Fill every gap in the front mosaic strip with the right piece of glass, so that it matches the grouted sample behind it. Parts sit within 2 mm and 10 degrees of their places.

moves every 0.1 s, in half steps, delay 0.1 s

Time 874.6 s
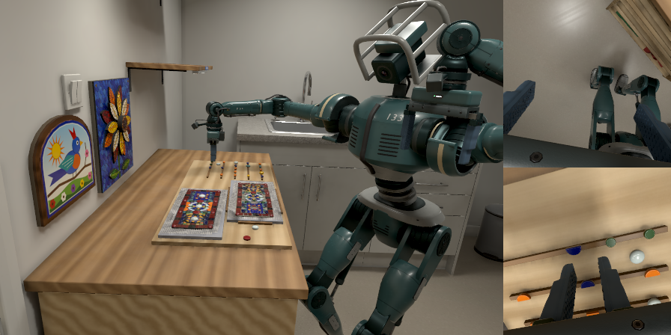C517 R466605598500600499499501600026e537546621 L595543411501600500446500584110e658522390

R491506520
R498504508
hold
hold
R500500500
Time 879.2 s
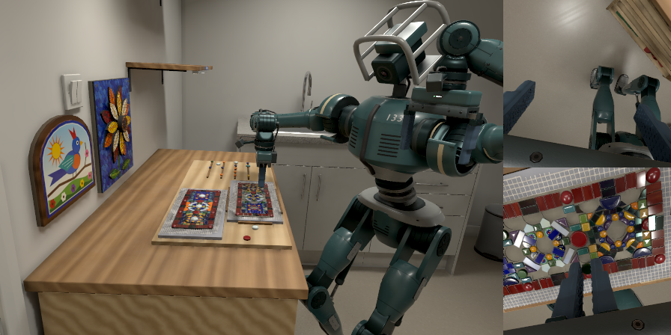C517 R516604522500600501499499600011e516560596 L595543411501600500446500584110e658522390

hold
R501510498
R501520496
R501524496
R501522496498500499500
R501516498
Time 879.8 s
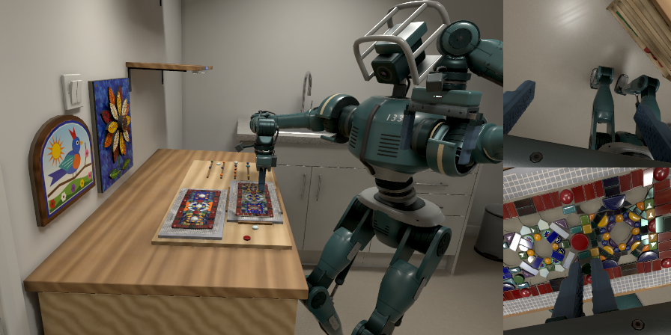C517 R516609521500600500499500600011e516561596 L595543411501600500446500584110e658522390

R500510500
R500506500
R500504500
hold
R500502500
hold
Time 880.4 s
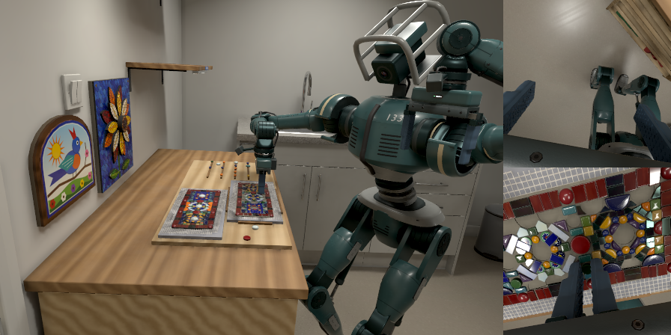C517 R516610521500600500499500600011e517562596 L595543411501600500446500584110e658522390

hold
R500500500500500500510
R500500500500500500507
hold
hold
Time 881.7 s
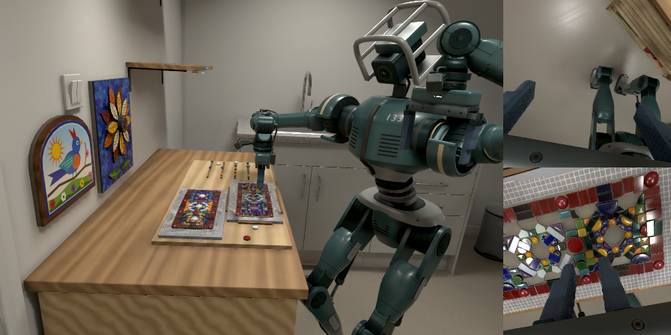C517 R514605525500600500498500600026e520557602 L595543411501600500446500584110e658522390

R448490597
R446496598
R446498596
R446500598
R446500598500500500500
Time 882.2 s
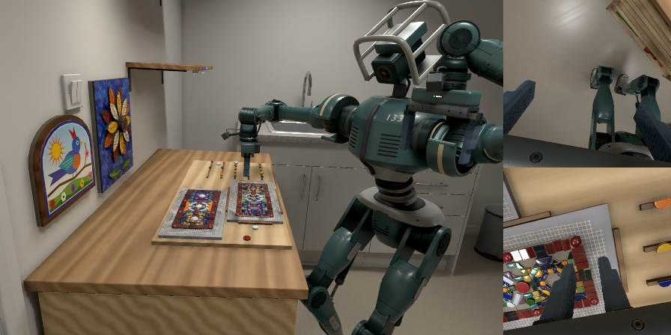C517 R501603548500600500499500600026e532549617 L595543411501600500446500584110e658522390

R445500600
R448500599
R448500597500500500500
R446500598
R446500596
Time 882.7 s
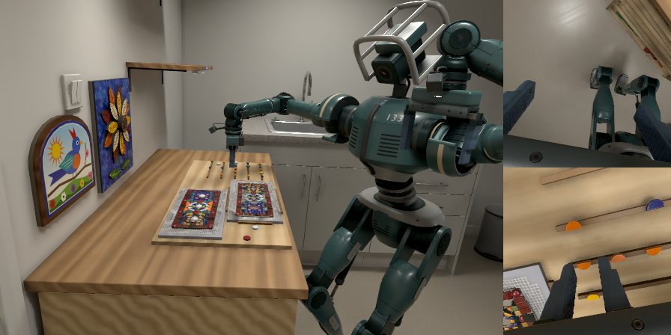C517 R486603574500600500499500600026e542542625 L595543411501600500446500584110e658522390

R446502596
R446504596
R446506596
R447508594
R454510580
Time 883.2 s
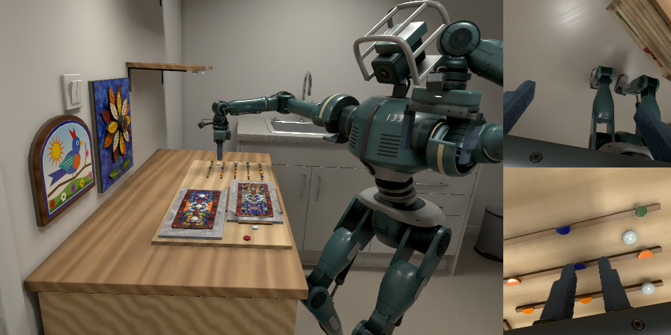C517 R472604600501600500499500600026e542542625 L595543411501600500446500584110e658522390

R464512560500498500500
R478510537
R487508521
hold
hold
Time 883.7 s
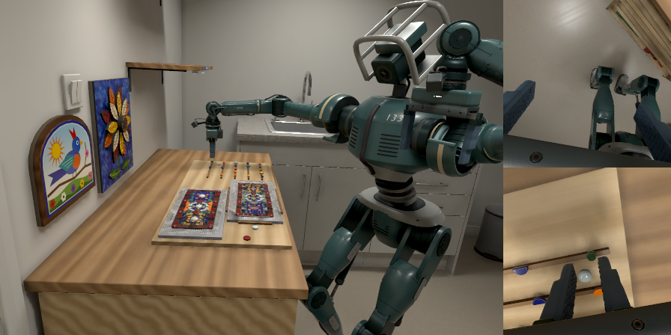C517 R463606615501600500498500600026e538546622 L595543411501600500446500584110e658522390

hold
R499514504502502501497
R498528506
R499528504502500501500
R499520502
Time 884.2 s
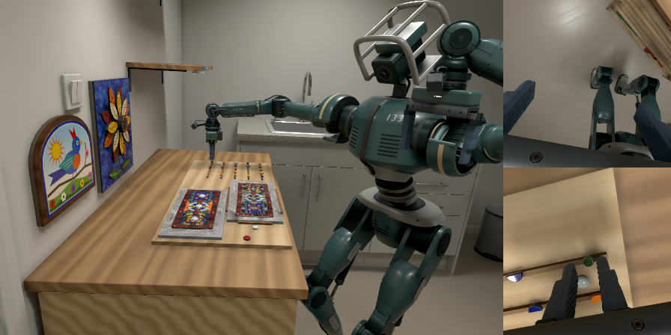C517 R463609616501600501499499600023e537546621 L595543411501600500446500584110e658522390

hold
R500504500
hold
R500500500500500500478
hold
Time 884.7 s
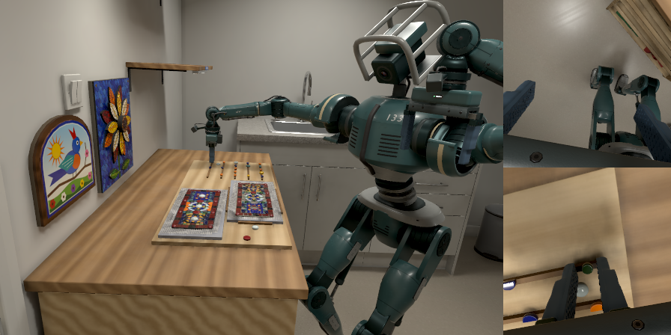C517 R463612616500600501498499600022e537546621 L595543411501600500446500584110e658522390

hold
hold
hold
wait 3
R500488500
R503476499
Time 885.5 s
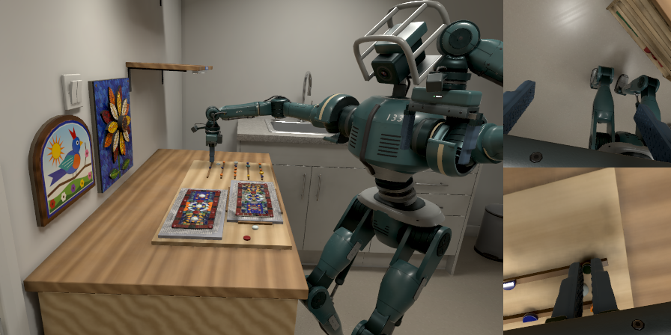C517 R463612616500600501498499600011e537546621 L595543411501600500446500584110e658522390

R506468487
R513468471
R525472441
R535480415
R542488402
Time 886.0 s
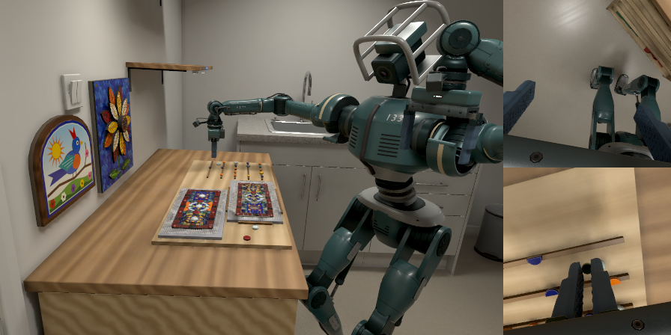C517 R467604607500600501498499600011e540544623 L595543411501600500446501584110e658522390

R542496400
R542500402
R539500403
R540500401
R540500401500500500500
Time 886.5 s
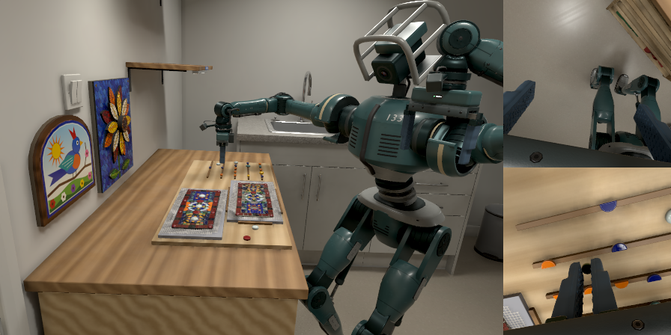C517 R478603581500600501498499600011e540543623 L595543411501600500446501584110e658522390

R542502400
R540500399
R540500401e458524468
R540500401e455522463
R540500401500500500500e452524453
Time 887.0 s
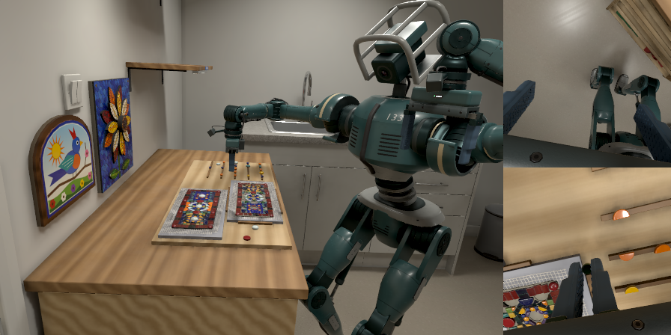C517 R489603555500600501498499600011e532549618 L595543411501600500446501584110e658522390

R540502401e450530446
R540502401e450528440
R538504405
R532504420
R526504437
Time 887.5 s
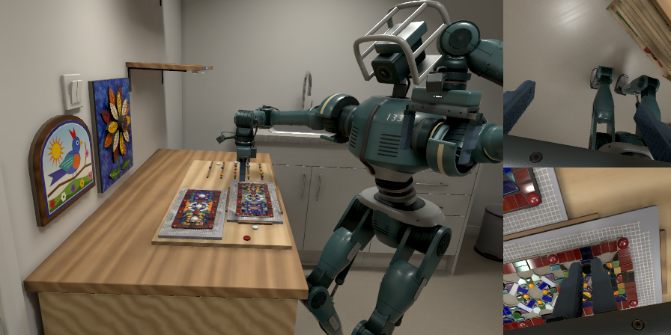C517 R500604529500600501498499600011e520556602 L595543411501600500446501584110e658522390

R517504461
R509504480
R502502492
hold
hold
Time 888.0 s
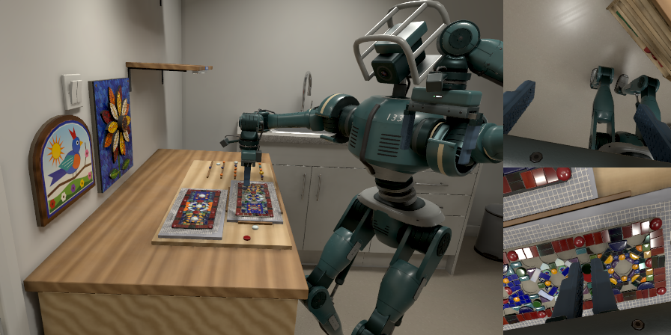C517 R503604521500600501499499600011e515559594 L595543411501600500446501584110e658522390

R501512498
R501522496
R499526496498500499500
R499522496
R499516497
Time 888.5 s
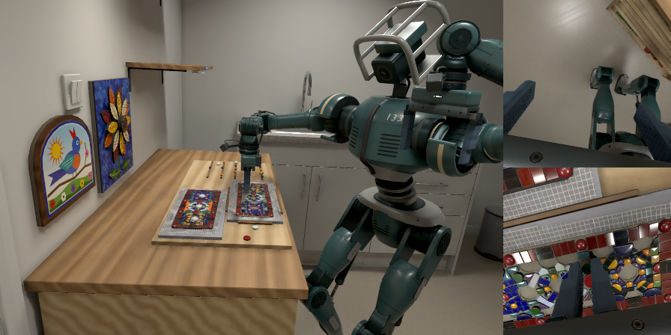C517 R503609521500600500499500600011e515561594 L595543411501600500446500584110e658522390

R500510500
R500506500
R500504500
hold
hold
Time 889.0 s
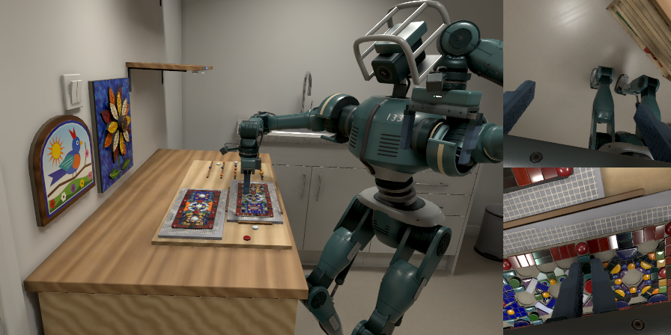C517 R503611520500600500499500600011e516562594 L595543411501600500446500584110e658522390

hold
R500500500500500500510
R500500500500500500507
hold
hold
hold
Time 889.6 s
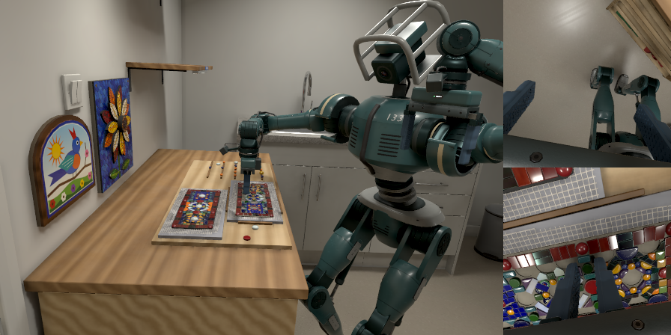C517 R503611520500600500499500600018e516562594 L595543411501600500446500584110e658522390

hold
R500488500
R501476498500500500517
R500470487
R501474471
R498478439
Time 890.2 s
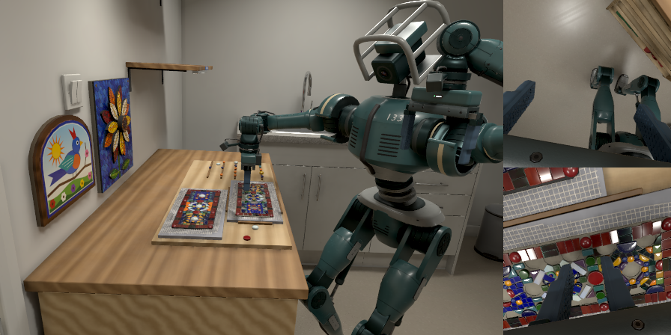C517 R503606519500600500498500600034e515561593 L595543411501600500446500584110e658522390

R501484412
R500490399
R500496399
R500498399
R500500401
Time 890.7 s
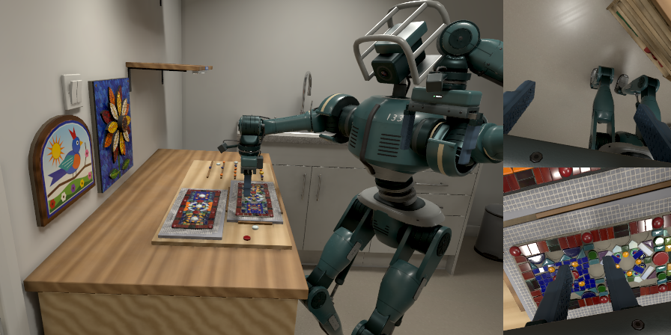C517 R504603492501600500499500600035e507563566 L595543411501600500446501584110e658522390

R500500399
R500500399
R500500399
R500502399
R499506399
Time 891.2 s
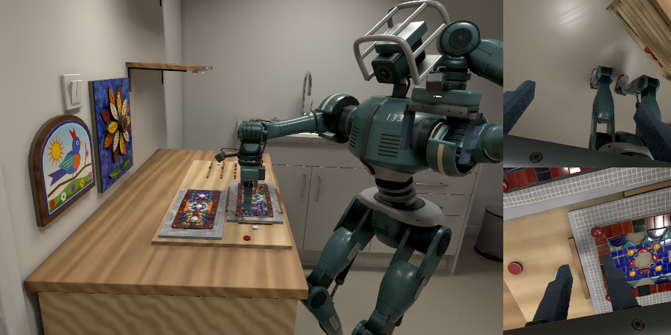C517 R504603466501600501499499600035e509562539 L595543411501600500446501584110e658522390

R500514401
R499518416
R499518437
R498514460
R498510479
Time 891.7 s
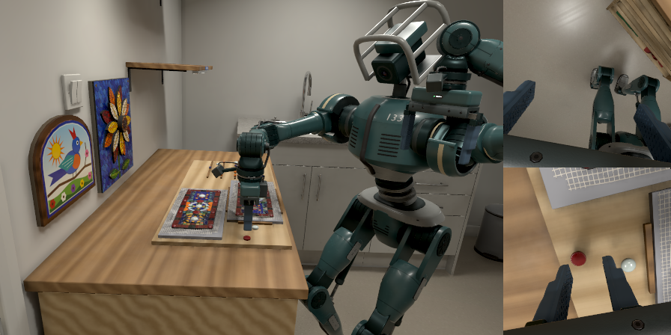C517 R505607446501600501498499600035e517560520 L595543411501600500446501584110e658522390

R499506491
hold
hold
hold
R500516500500500500496
R502528501
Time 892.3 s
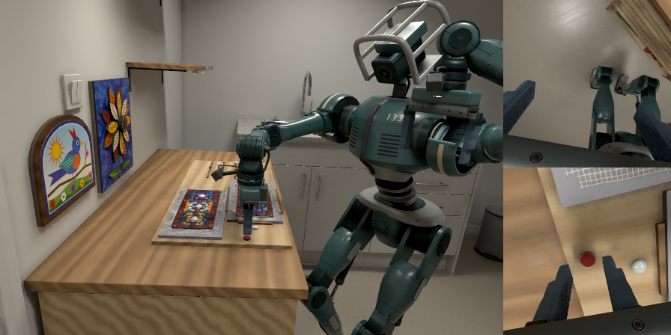C517 R505608445500600500498500600035e517560519 L595543411501600500446500584110e658522390

R502530501
R500520500
R499512502
hold
hold
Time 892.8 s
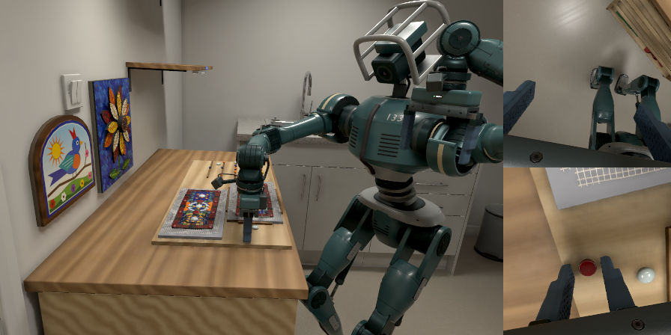C517 R505614445500600500498500600031e518562519 L595543411501600500446500584110e658522390

hold
R500500500500500500470
hold
hold
hold
hold
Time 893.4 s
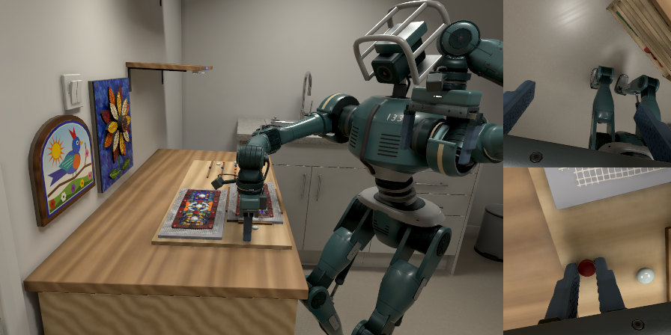C517 R505614445500600500498500600018e518563519 L595543411501600500446500584110e658522390

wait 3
R500488500
R499476502
R502464513
R505460531
R507464563
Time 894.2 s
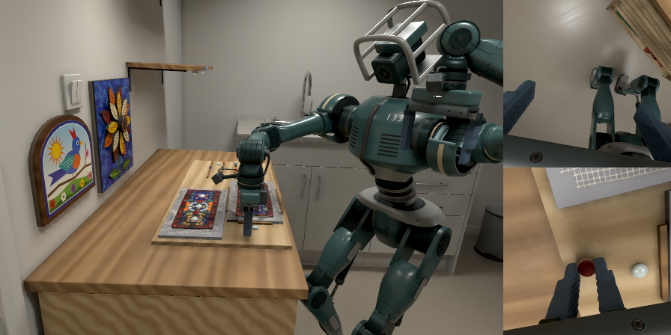C517 R505610446500600500498500600018e517561520 L595543411501600500446500584110e658522390

R510474589500500500500
R512486602
R512496602e474500603
R512500602e478486602
R514502603
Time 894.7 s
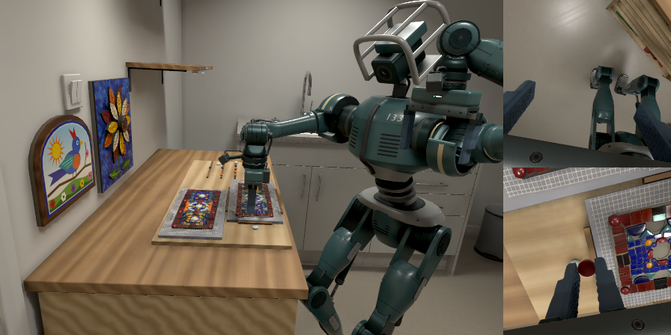C517 R507603468499600499498501600018e508561543 L595543411501600500446500584110e658522390

R513504605
R512506600
R511506585
R509506566
R506504540
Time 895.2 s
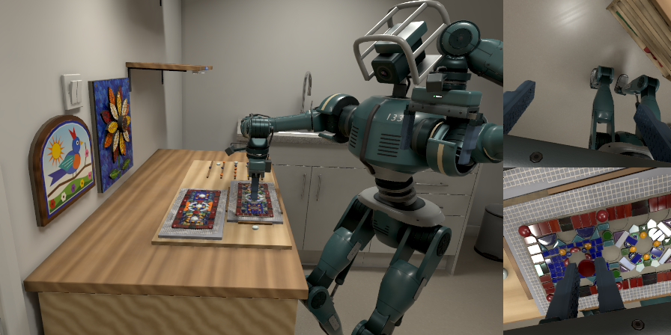C517 R510604494500600499498501600018e507561568 L595543411501600500446500584110e658522390

R503504522
hold
hold
hold
R498510499
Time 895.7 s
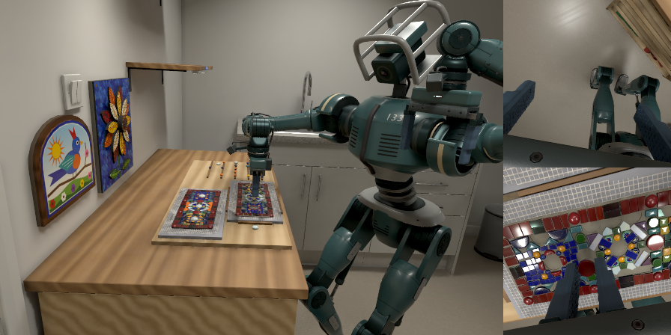C517 R511605500500600500498500600018e508561574 L595543411501600500446500584110e658522390

R498520499
R500524500
R500522500
R500516500
R500510500
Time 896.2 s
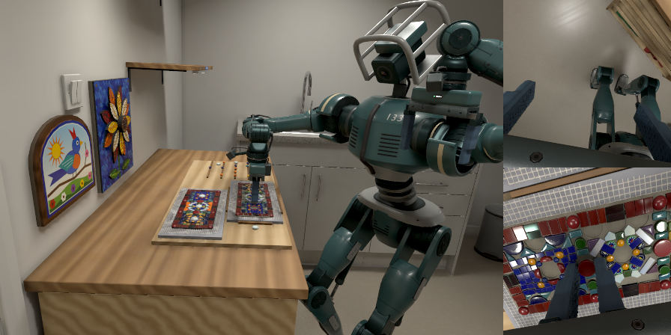C517 R510610500500600500498500600018e509562575 L595543411501600500446500584110e658522390

R500506500
R500504500
hold
hold
hold
R500500500500500500510
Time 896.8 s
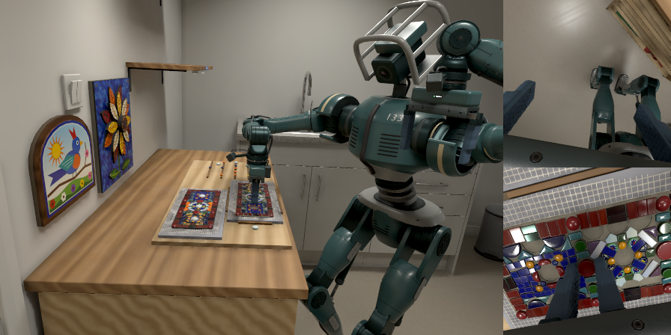C517 R510611500500600500498500600018e509563575 L595543411501600500446500584110e658522390

R500500500500500500507
hold
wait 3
R500488500
R501476498500498500508
R500470487500488500500
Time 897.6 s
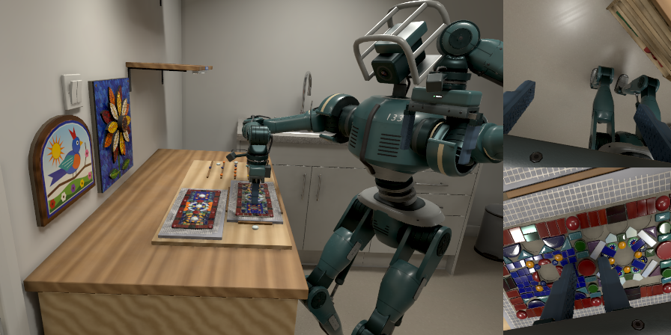C517 R510610500500600500498500600025e509563575 L595543411501600500446500584110e658522390

R498474472500474500500
R499478445500452500500
R500484420500430500500
R499492410500420500500
R498496407500418500500
